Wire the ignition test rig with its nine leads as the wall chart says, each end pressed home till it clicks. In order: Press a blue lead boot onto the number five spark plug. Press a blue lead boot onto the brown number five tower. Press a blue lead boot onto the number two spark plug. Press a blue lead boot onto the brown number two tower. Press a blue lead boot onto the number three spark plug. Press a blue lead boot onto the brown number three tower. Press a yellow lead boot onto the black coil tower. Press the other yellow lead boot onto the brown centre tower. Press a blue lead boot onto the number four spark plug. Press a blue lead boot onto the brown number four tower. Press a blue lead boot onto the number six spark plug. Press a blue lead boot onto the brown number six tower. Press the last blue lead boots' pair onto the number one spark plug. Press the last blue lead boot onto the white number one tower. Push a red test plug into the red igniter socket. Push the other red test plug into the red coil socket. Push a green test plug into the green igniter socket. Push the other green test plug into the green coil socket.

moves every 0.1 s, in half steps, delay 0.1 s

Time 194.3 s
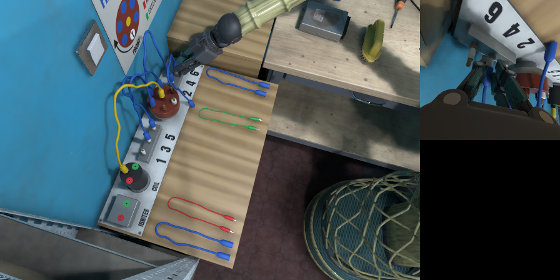C569 R481714407430571492511499401017e625620431

R497528498501500487500
R497524498501498479500
R498516496500498484500
R498506496
R499504497
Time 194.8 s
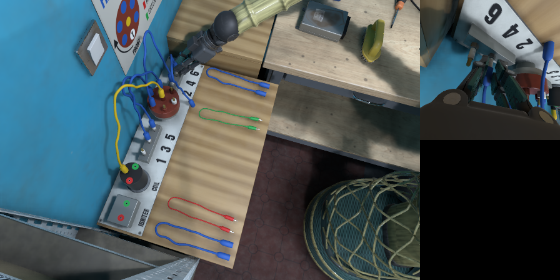C569 R481714407435575492511499401017e625621431

R499502497500500496500
hold
hold
hold
R499504497501500498510
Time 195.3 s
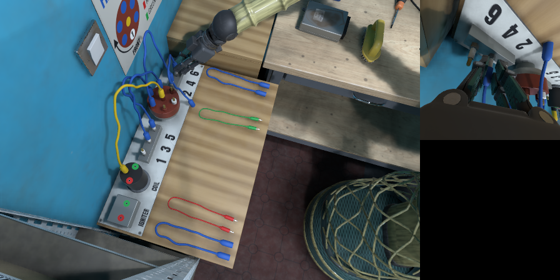C569 R481714407436576492511499401017e625620431

R499504497501500498509
hold
hold
hold
R504494500
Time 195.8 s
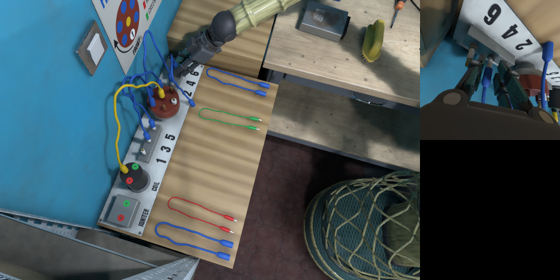C569 R480714407437577492511499401027e624620430

R512488500
R522478502
R530468504
R540462499e539478524
R550458495e547472526
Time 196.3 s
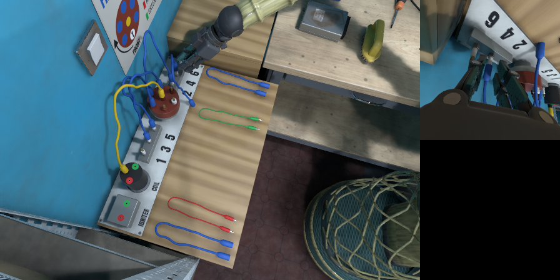C569 R486709408436577493511499401026e628617432

R559462487
R565468474
R572474459
R571478452501500498500e541458506
R561486457
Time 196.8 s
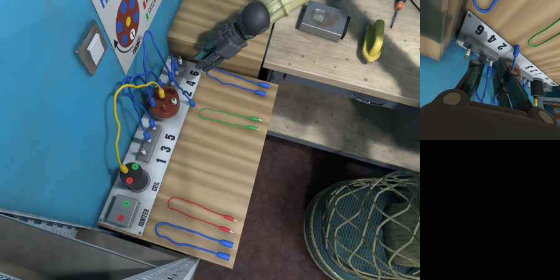C569 R504700399436577493511500401026e643604437

R543492468501500498500
R522498483
R508498491
hold
R501500498
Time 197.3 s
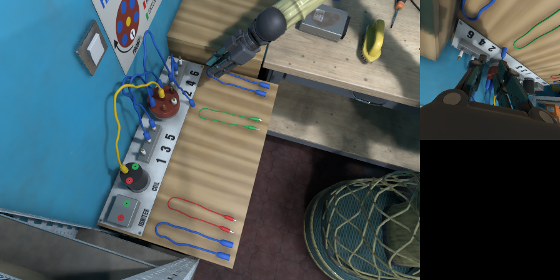C569 R510699395437577493511500401026e646601437

hold
hold
R498510492502504497522
R494522480501510491500
R487544459500522484500e437490450
R482562445502532478500e411490427
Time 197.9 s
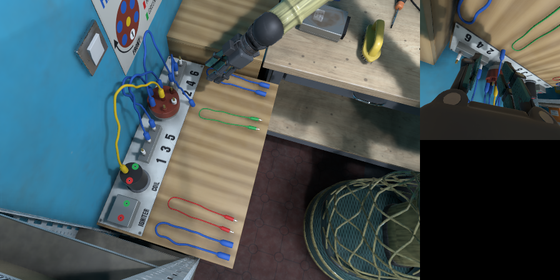C569 R509704391442581498502500400048e639599432

R478574433500536472500e394500412
R479574431498538473500e397512412
R484560446497532477500
R491540464498520485500
R497518482497510493500
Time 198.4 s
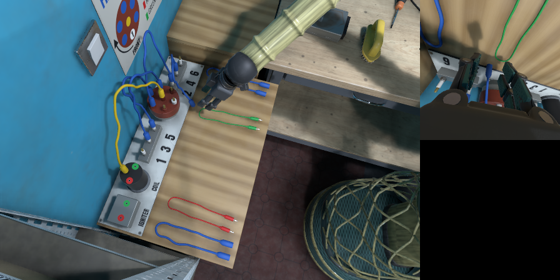C569 R504720377461591511475500403048e618601415

R500506493
R500500500500500500500
R500500500
hold
hold
hold
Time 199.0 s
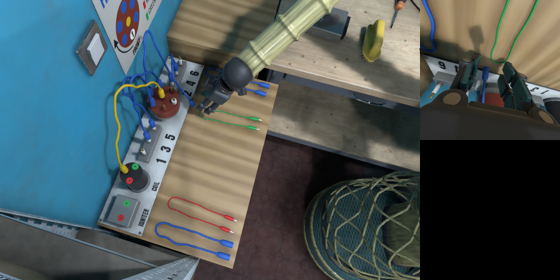C569 R503722376463592511472500404048e615602412

R492506502501500498484
R481514505500502496500
R467526508499502495500
R460532511499500495500
R464530509498500496500e475542494
